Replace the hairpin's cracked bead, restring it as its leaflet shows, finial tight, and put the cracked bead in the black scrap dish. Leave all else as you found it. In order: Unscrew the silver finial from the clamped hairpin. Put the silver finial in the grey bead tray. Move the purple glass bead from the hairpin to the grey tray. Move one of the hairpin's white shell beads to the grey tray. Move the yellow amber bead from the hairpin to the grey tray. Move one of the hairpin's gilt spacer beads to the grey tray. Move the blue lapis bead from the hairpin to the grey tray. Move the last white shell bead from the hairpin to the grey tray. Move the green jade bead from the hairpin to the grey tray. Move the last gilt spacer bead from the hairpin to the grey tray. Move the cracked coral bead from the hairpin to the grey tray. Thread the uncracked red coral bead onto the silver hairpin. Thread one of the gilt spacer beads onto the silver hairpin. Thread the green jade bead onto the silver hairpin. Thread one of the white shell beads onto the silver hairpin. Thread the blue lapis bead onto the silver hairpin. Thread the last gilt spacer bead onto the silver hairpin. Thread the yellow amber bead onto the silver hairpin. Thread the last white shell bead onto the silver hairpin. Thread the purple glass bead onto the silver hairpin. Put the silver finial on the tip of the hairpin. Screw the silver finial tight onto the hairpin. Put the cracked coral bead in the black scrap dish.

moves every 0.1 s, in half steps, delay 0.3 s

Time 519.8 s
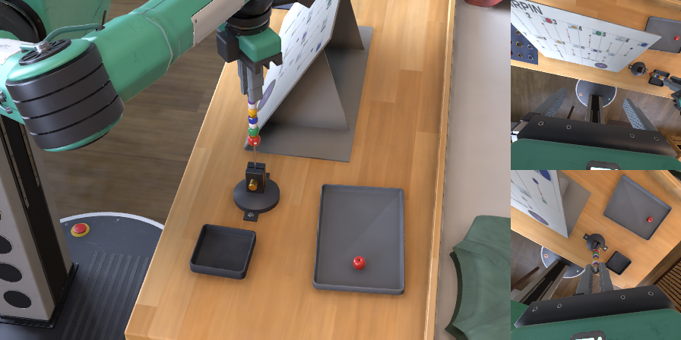C544 R492707506500600500569500427013e447641425 L494674567500600500485500401110e497639658

R497496500497388500500
R497496500499388498500e510522497
R497496500500388500500
R497496500498388501500
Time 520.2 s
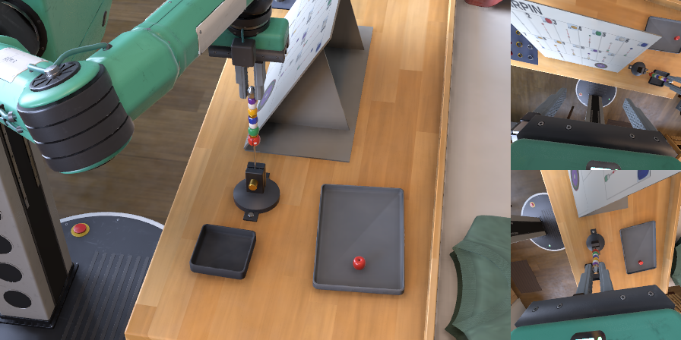C544 R492707506500600500600500502013e449647424 L494674567500600500485500401110e497639657

R497496500497388500500e510520499
R497496500499390498500
R497496500499388498500e508518501
R497496500498388501500
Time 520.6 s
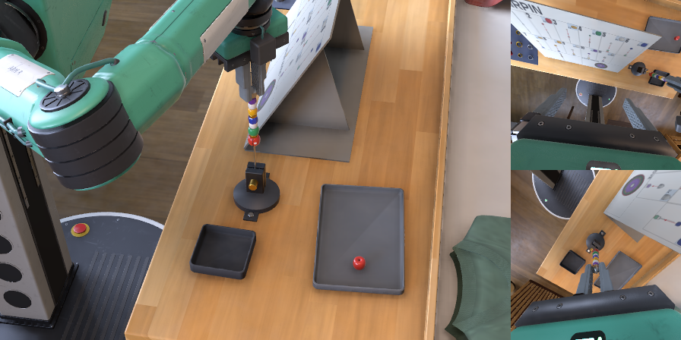C544 R492707506500600500566500575013e450652423 L494674567500600500485500401110e497639658

R497496500498388501500
R497496500499388498500e507518499
R497496500499396498500
R497496500497434500500
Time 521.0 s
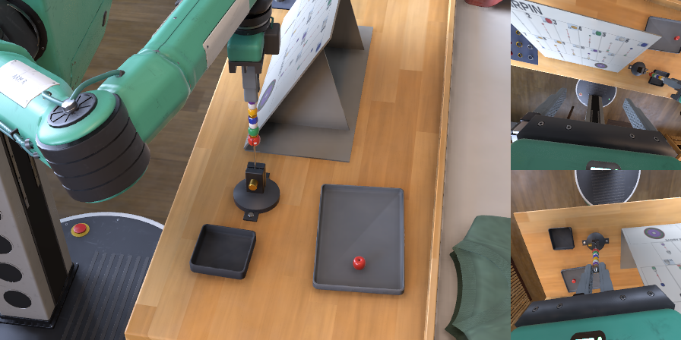C544 R492707506500600500489500599013e452657422 L494674567500600500485500401110e497639657

R497496500498476501500
R497496500500496500500
hold
R497496500500500500512
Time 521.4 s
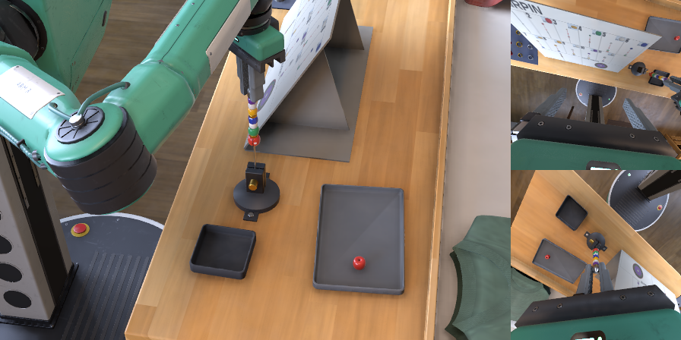C544 R492707506500600500434500575013e453659422 L494674567500600500485500401110e497639657

hold
hold
hold
R498498501500508500500
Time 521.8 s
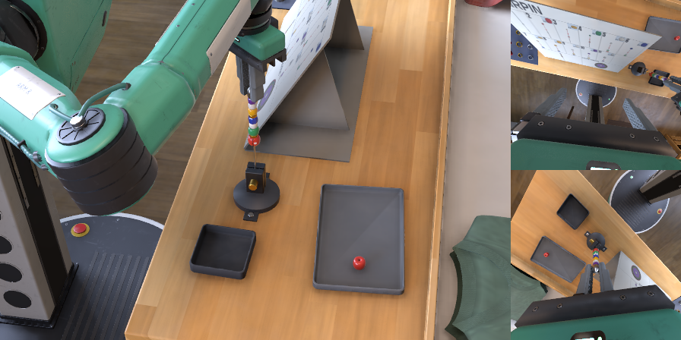C544 R492707506500600500434500575025e453659422 L494674567500600500485500401110e497639657

R498498501500548500500
R497500500500588500500e495482504
R496500501500608500500
R497498503500612500500e495478504
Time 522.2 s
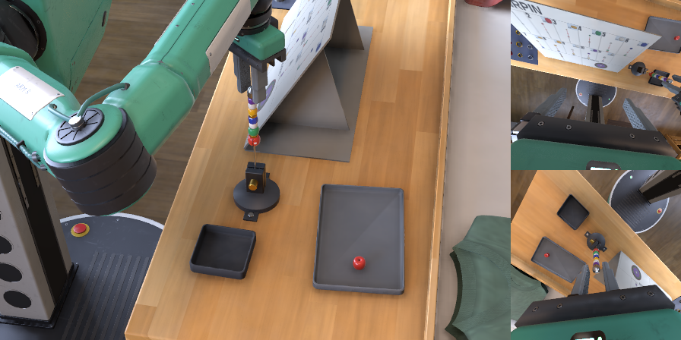C544 R492707506500600500439500579025e453659422 L494674567500600500485500401110e497639657

R498498501500612500500
R498498501502612499500e493478504
R498498501502612499500
R498496501502612499500e494478505
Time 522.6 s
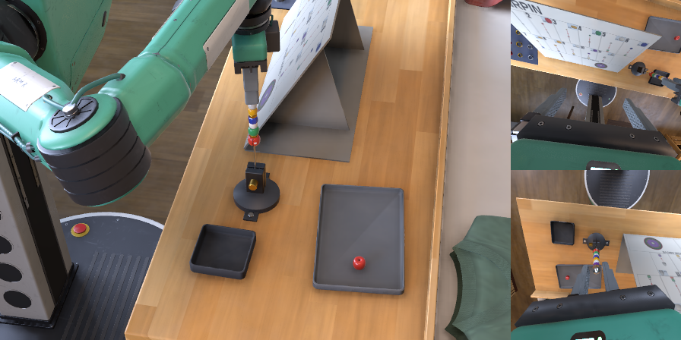C544 R492707506500600500513500599025e451654422 L494674567500600500485500401110e497639657

R498498501503612500500
R498500501501612502500e494478505
R498498501500612500500
R497498503500612500500e494474508
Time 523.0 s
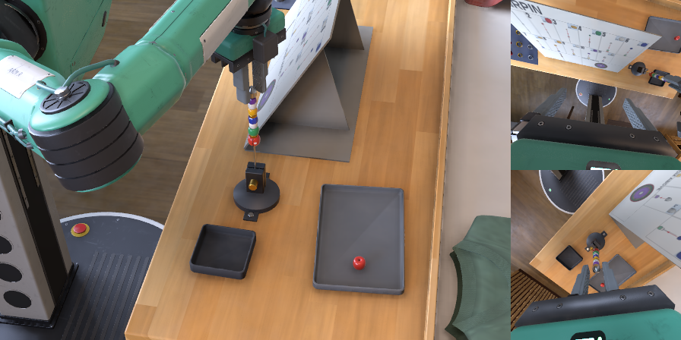C544 R492707506500600500582500557025e449649423 L494674567500600500485500401110e497639657

R496498501502612499500
R497498500502612499500
R498498501500610500500e494474508
R498498501500610500500
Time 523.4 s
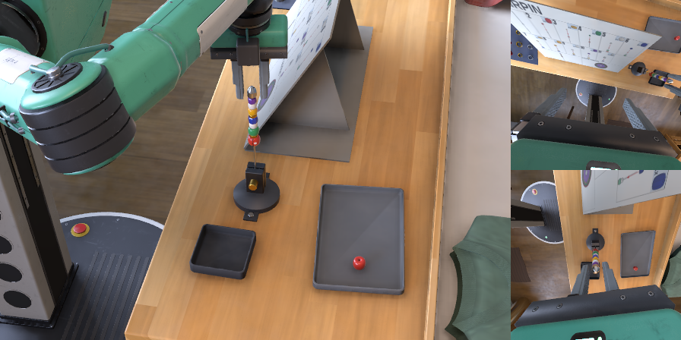C544 R492707506500600500597500477025e447644424 L494674567500600500485500401110e497639657

R498498501500612500500e492470512
R498500501502612499500
R498498501502612499500e490470513
R498498501500612500500
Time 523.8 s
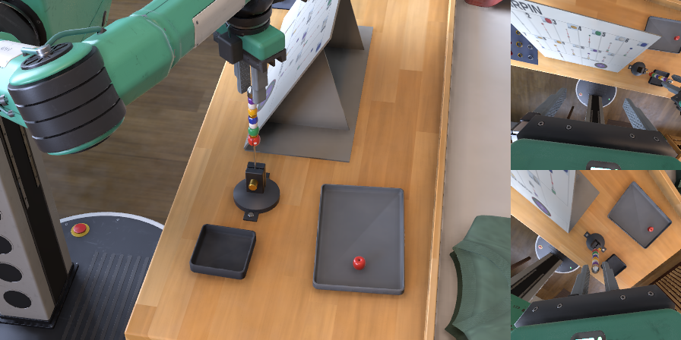C544 R492707506500600500549500413025e446638426 L494674567500600500485500401110e497639657

R498498501500612500500
R497498503502612499500e492468518
R498498501502612499500
R497498500501612502500e488464523
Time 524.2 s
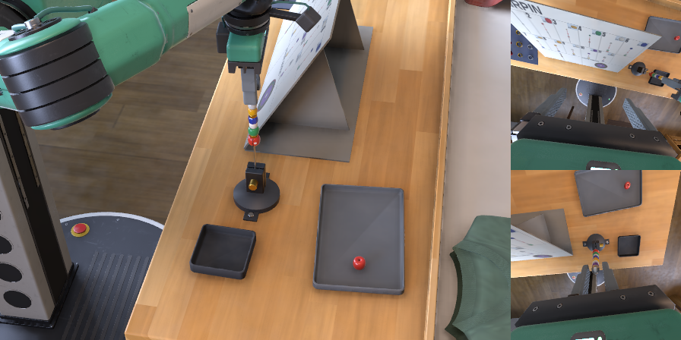C544 R492707506500600500468500405025e443632429 L494674567500600500485500401110e497639657

R497498500501612502500
R498498501500610500500
R497498503500610500500e489460530
R497498503502604499500
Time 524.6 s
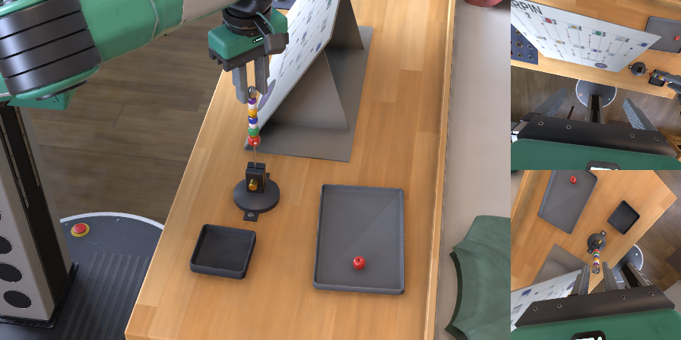C544 R492707506500600500408500460025e440624434 L494674567500600500485500401110e497639657

R498498501502566499500
R498498501500524500500
hold
R498498501500500500475
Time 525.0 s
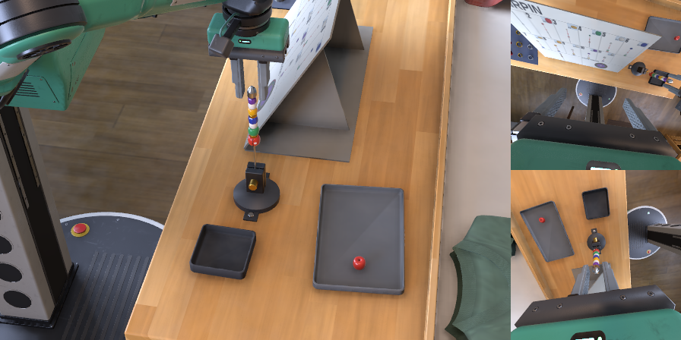C544 R492707506500600500406500535025e437617439 L494674567500600500485500401110e497639657

R497498500
hold
hold
hold
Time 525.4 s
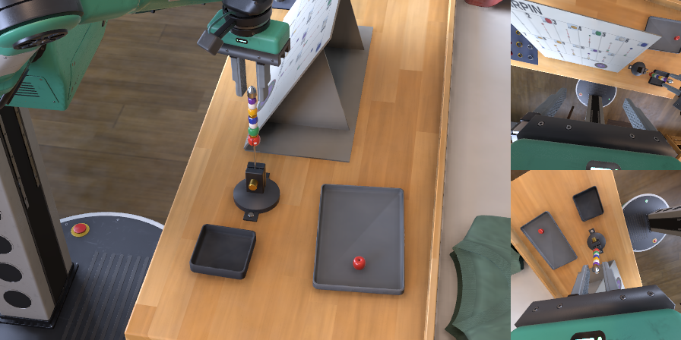C544 R492707506500600500408500539014e437616439 L494674567500600500485500401110e497639657

hold
R497498500500452500500
R497498500499406498500
R497498500499390498500e519540473
R497498500497390500500
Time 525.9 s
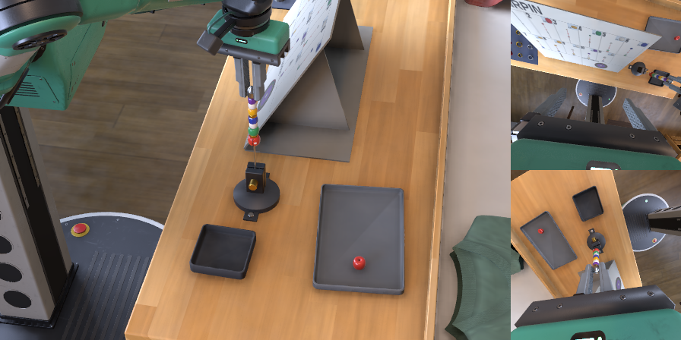C544 R492707506500600500404500527013e438618438 L494674568500600500485500401110e497639657

R499498498497388500500
R499498498500388500500e516538479
R499498498500388500500
R499498498499388498500
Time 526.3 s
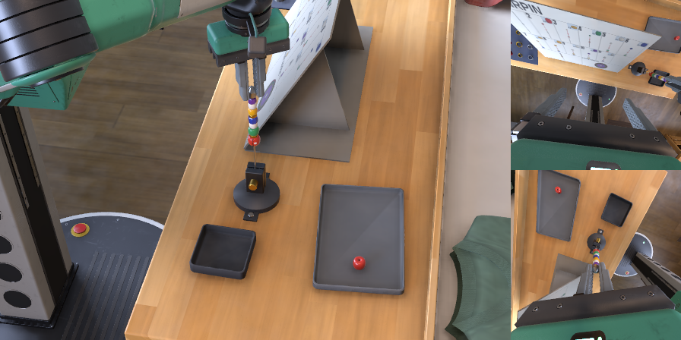C544 R492707506500600499415500447013e442626432 L494674567500600500485500401110e497639658

R499498498499388498500e512534487
R499498498499388498500
R499498498499388498500
R499498498499388498500e513528491
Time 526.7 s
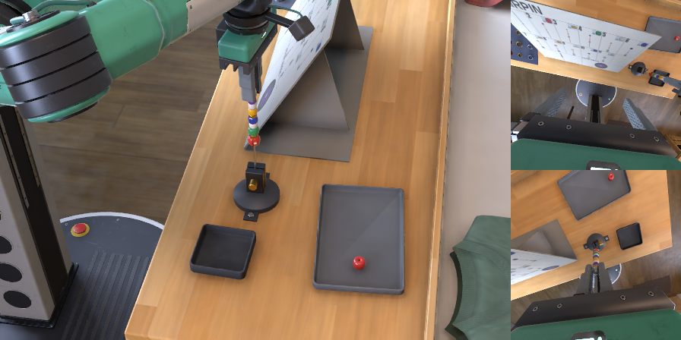C544 R492707506500600500482500402013e444634428 L494674567500600500485500401110e497639658

R499496498497388500500
R497496500497388500500
R497496500500388500500e510526494
R497496500500390500500
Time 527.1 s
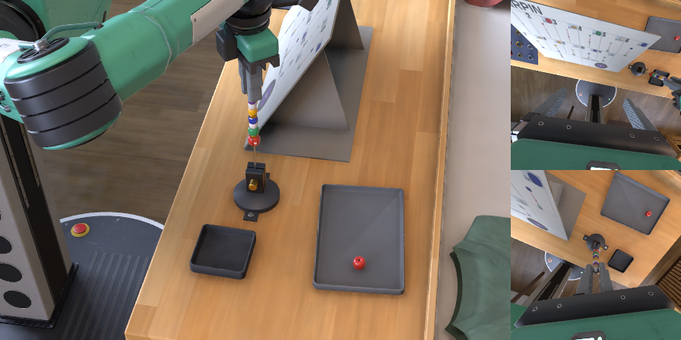C544 R492707506500600500561500421013e446640426 L494674567500600500485500401110e497639657

R497496500499390498500
R497496500497388500500e512526495
R497496500498388501500
R497496500500388500500e509520498
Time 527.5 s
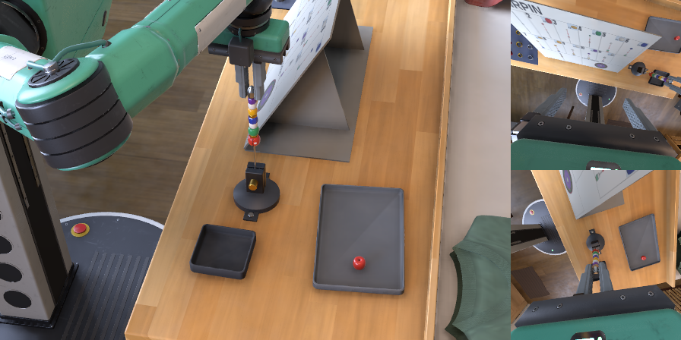C544 R492707506500600500600500491013e448646424 L494674567500600500485500401110e497639658

R497496500500388500500
R497496500499388498500
R497496500497388500500e510520499
R497496500497388500500
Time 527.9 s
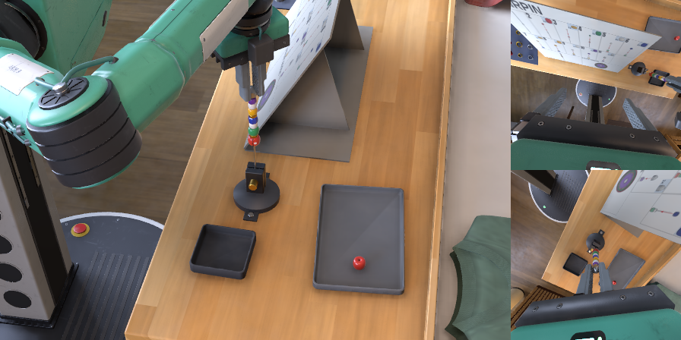C544 R492707506500600500573500568013e450651423 L494674567500600500485500401110e497639658

R497496500497388500500e509518498
R497496500500388500500
R497496500500388500500e507520499
R496496498497396500500
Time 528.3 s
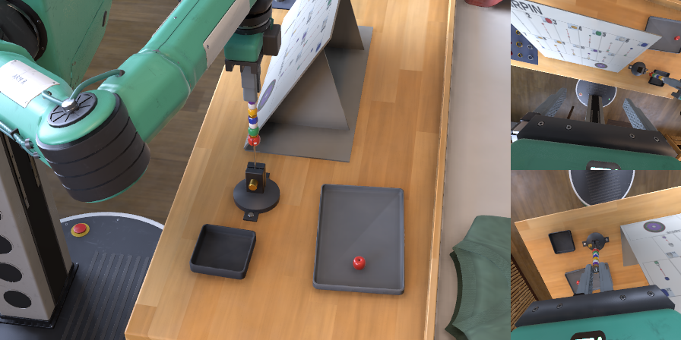C544 R492707506500600500499500600013e452655422 L494674567500600500485500401110e497639657

R496496498497434500500
hold
R497496500500496500500
hold
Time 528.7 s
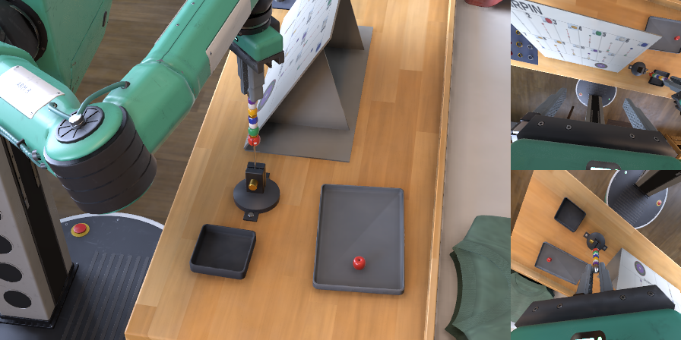C544 R492707506500600500435500576013e453659422 L494674568500600500485500401110e497639658

hold
R496496498500502500512
hold
R497496500
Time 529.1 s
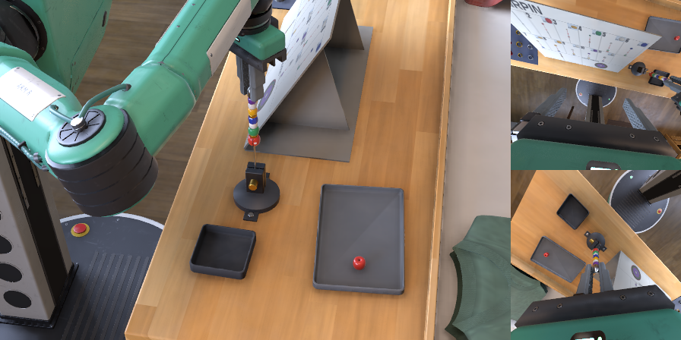C544 R492707506500600500434500575013e453660422 L494674567500600500485500401110e497639657

hold
R500498503499508498500
R498500501500546500500e498490501
R497500503500588500500
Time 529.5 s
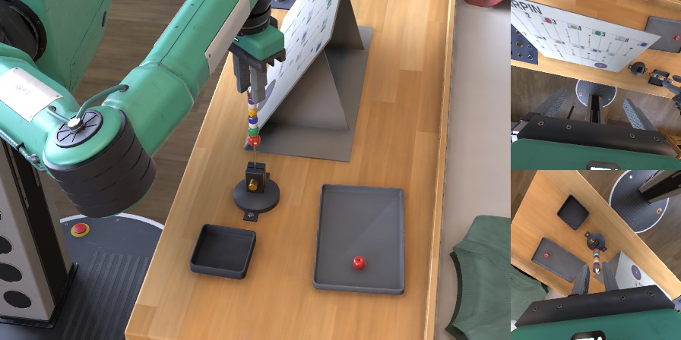C544 R492706506500600501434500575025e453659422 L494674567500600500485500401110e497639657

R496498501500608500500e495480504
R498498501500610500500
R498498501503612500500e493478504
R498498501503612500500
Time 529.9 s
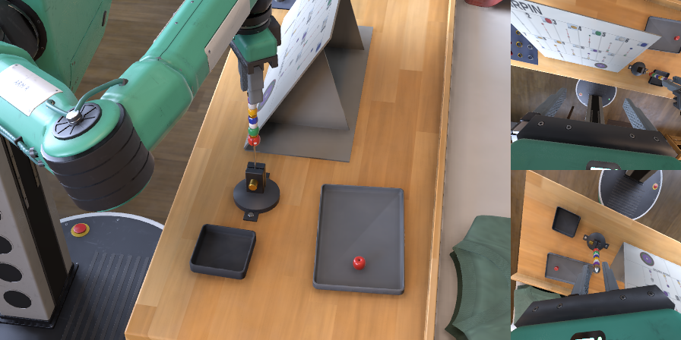C544 R492707506500600500482500598025e452656422 L494674567500600500485500401110e497639657

R498498501500612500500
R498498501500612500500e495476507
R498498501500612500500
R497498503502612499500
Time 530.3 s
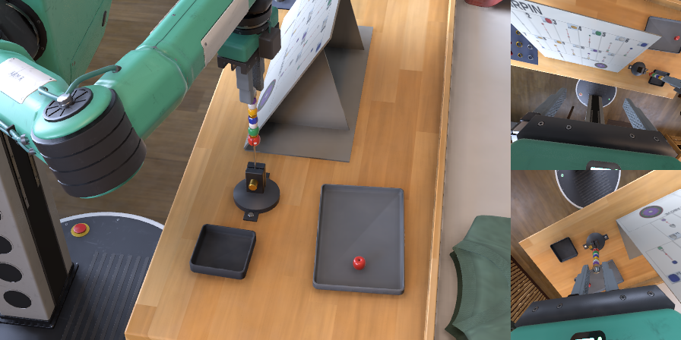C544 R492707506500600500561500580025e451652423 L494674567500600500485500401110e497639657

R496498501502612499500e493480504
R497498500502612499500
R498498501502612499500e492476506
R498500501501612502500
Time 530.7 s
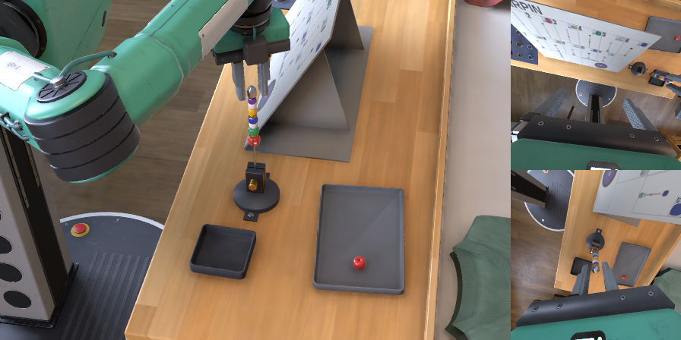C544 R492707506500600500600500509025e449647424 L494674567500600500485500401110e497639657

R498498501501612502500e492472509
R498498501500612500500
R498498501499610498500
R497498503502612499500e492472512
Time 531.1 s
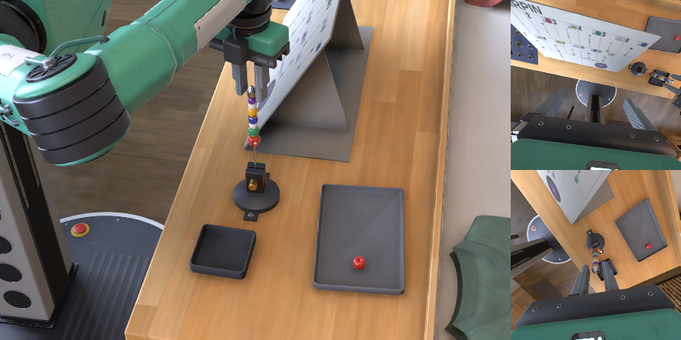C544 R492707506499600500573501432025e447641425 L494674567500600500485500401110e497639657

R498498501502612499500
R497498500500612500500e489468515
R498498501500610500500
R498498501502612499500
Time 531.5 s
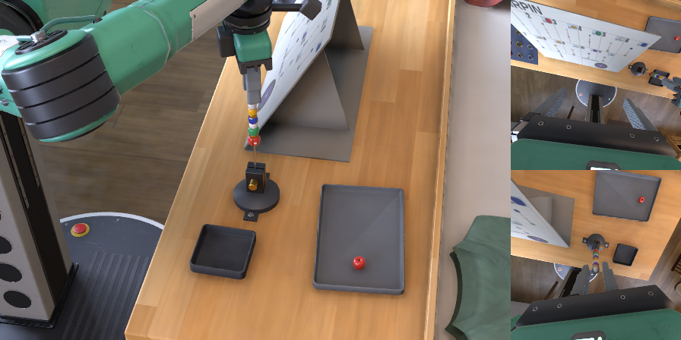C544 R492707506500600500499500400025e445635427 L494674567500600500485500401110e497639657

R498498501502612499500e490466519
R496498501501612502500
R497498503501612502500
R498500501500612500500e489462528
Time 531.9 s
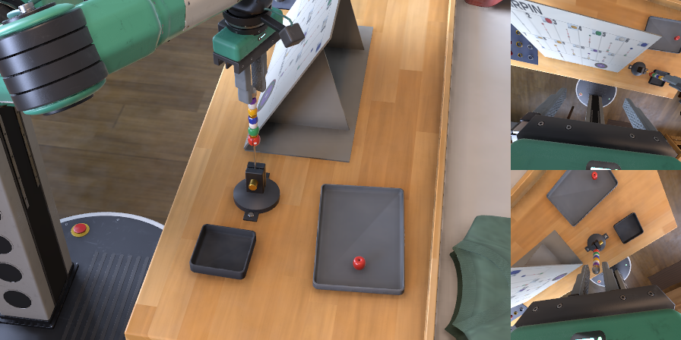C544 R492707506500600500425500434025e442628431 L494674567500600500485500401110e497639657

R498498501500610500500
R498498501502604499500
R498498501502566499500
R497498500500524500500
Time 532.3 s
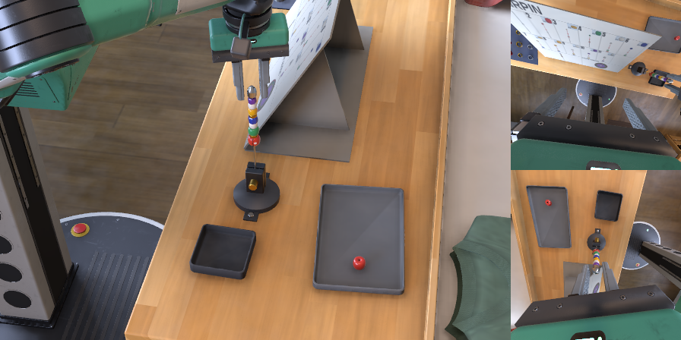C544 R492707506500600500401500510025e439620436 L494674567500600500485500401110e497639657

hold
R497498500500500500476
hold
hold
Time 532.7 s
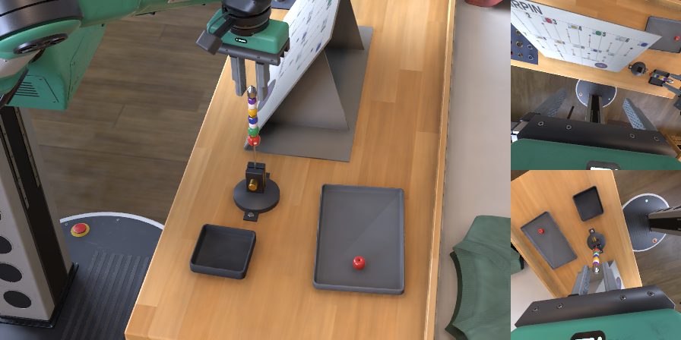C544 R492707506500600500408500539025e438617438 L494674567500600500485500401110e497639657

R498498501
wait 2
R498498501500456500500
R498498501498412501500e516530479
R498498501499396498500
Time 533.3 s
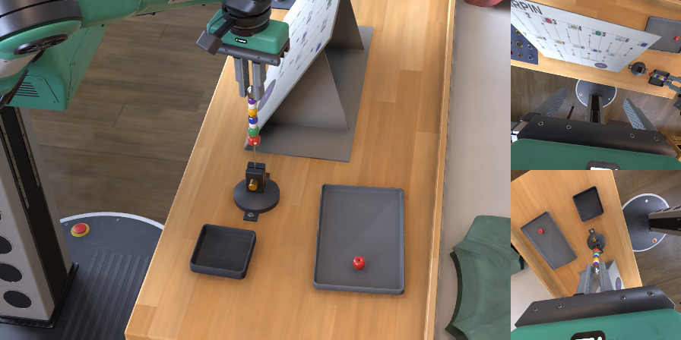C544 R492707506500600500408500539013e438617438 L494674567500600500485500401110e497639657

R498498501499394498500
R498498501500394500500
R498498501500396500500e516534481
R498496501499396498500
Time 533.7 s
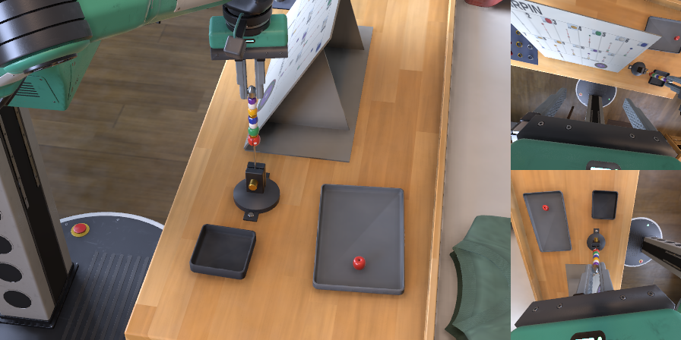C544 R492707506500600500402500480013e440624433 L494674567500600500485500401110e497639657

R497496500499394498500
R497496500500394500500e514532485
R497496500500396500500
R497496500499396498500
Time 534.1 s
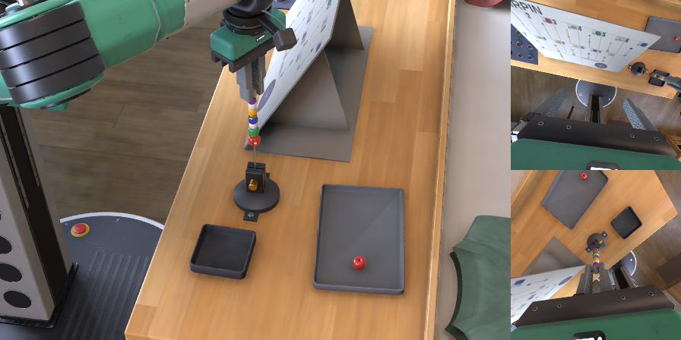C544 R492707506500600500445500416013e443632429 L494674567500600500485500401110e497639657

R497496500499396498500e511526491
R497498500500394500500
R497498500498402501500
R497498500498440501500
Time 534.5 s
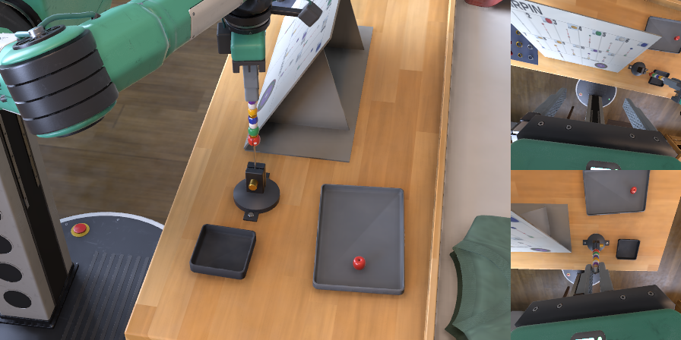C544 R492707506500600500520500402013e445638426 L494674567500600500485500401110e497639658

R498498501500478500500
hold
hold
hold
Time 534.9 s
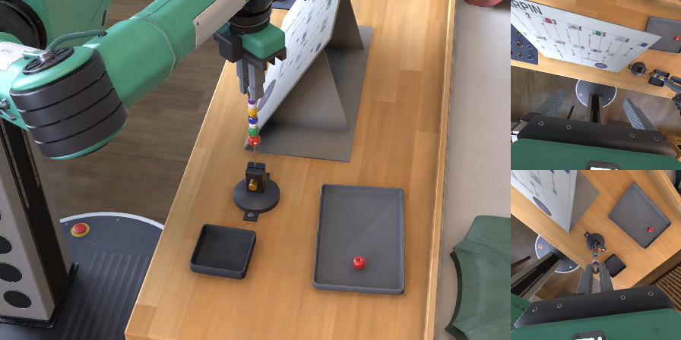C544 R492706506500600500569500428013e447642425 L494674567500600500485500401110e497639658

hold
R498488501
R499476498e495488504
R505472490499504498500
R516478479500508500500
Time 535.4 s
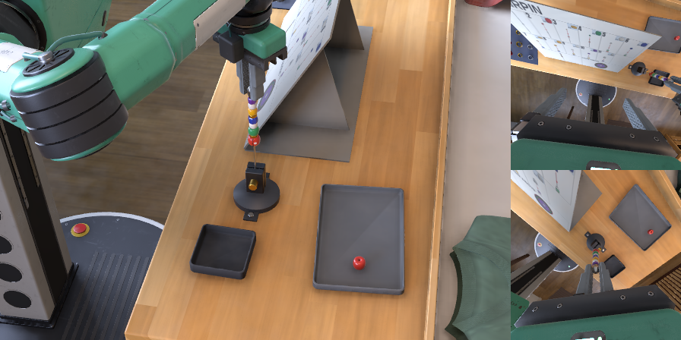C544 R492706506500600500569500428013e447641425 L494674567500600500485500401110e497639658

R528506463500514500500
R540536448500518500500
R546556440500522500500
R547560438499522498500
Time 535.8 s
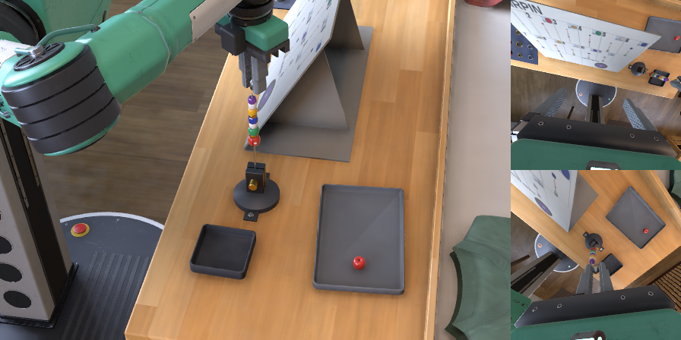C544 R495702503500600500566500425013e445641424 L494674567500600500485500401110e497639658

R547564441499524498500e502532487
R546568443499526498500e506530492
R544570444499526498500e509532492
R543572445499524498500e515536495
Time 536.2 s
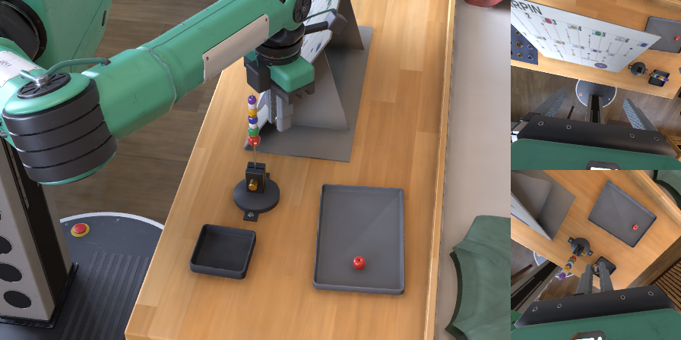C544 R505714490500600500554500416013e444649420 L494674567500600500485500401110e497639658

R542574448499524498500e515536495
R541574449500524500500e517538499
R538570452502526499500e517532501
R533568459500524497500
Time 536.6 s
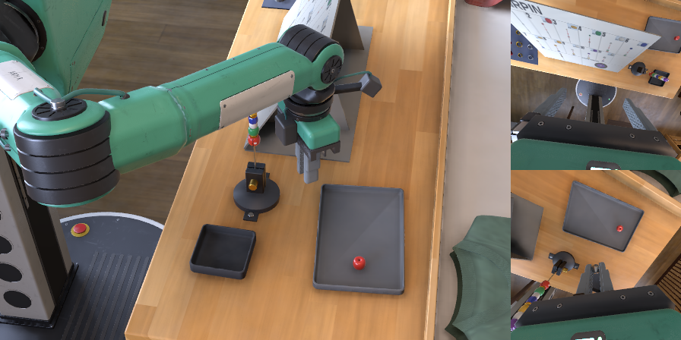C544 R515730478499600500537500407013e446656418 L494674567500600500485500401110e497639658

R525564471499514498500
R516564481499506498500
R506550492
R500534497
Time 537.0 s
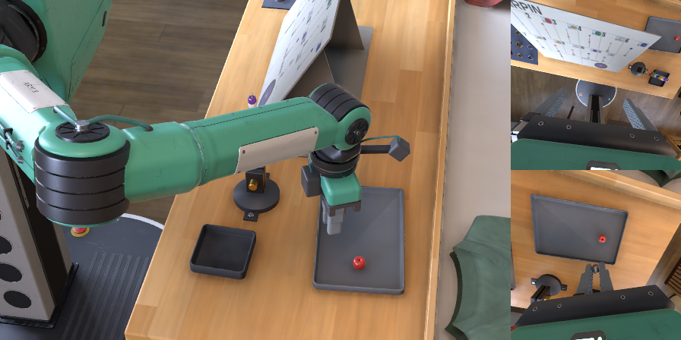C544 R523746468500600500520500402013e450663418 L494674567500600500485500401110e497639658

R498514501
hold
hold
hold
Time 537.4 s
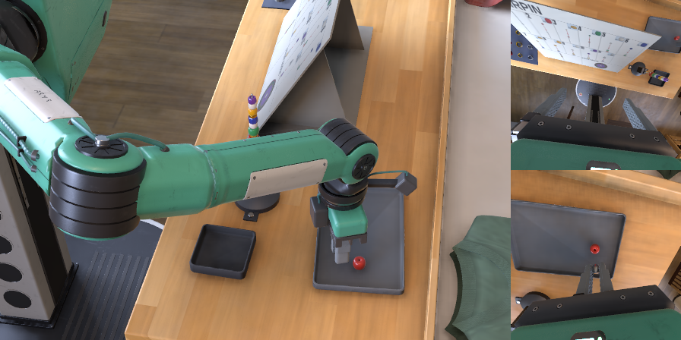C544 R525756466500600500518500402013e451667419 L494674567500600500485500401110e497639658

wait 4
R490506501
R484514500
R487522498
R494526500
